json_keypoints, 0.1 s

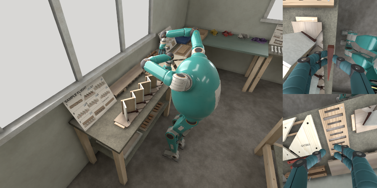R 451 -397 239, 0 0 -100, 19 98 0, 20, tips 0 -19 145, 12 18 147, -12 18 146. L 285 -126 158, 6 12 -99, -100 3 -6, 6, tips 0 12 145, 12 -11 146, -12 -10 146. Base. Camera -183 1094 1064, 39 -65 -65, -86 -51 -1
{"right": {"points": [450.6, -396.4, 359.4, 446.9, -416.1, 239.4, 454.3, -377.1, 239.3], "thumb": [0.0, -18.8, 145.4], "index": [11.5, 18.1, 146.8], "middle": [-11.5, 17.8, 146.3]}, "left": {"points": [277.0, -140.0, 276.7, 271.7, -125.8, 156.9, 297.7, -126.5, 158.5], "thumb": [0.0, 12.5, 144.6], "index": [11.5, -11.0, 146.3], "middle": [-11.5, -10.4, 146.0]}, "base": [0.0, 0.0, 0.000]}

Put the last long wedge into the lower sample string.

{"right": {"points": [450.6, -396.3, 359.2, 447.0, -416.2, 239.2, 454.4, -376.8, 239.2], "thumb": [0.0, -19.1, 145.5], "index": [11.5, 18.2, 146.8], "middle": [-11.5, 17.9, 146.2]}, "left": {"points": [265.7, -150.2, 259.7, 265.6, -135.9, 140.1, 285.3, -139.6, 141.3], "thumb": [0.0, -10.2, 132.5], "index": [11.5, 7.1, 138.0], "middle": [-11.5, 6.7, 137.8]}}
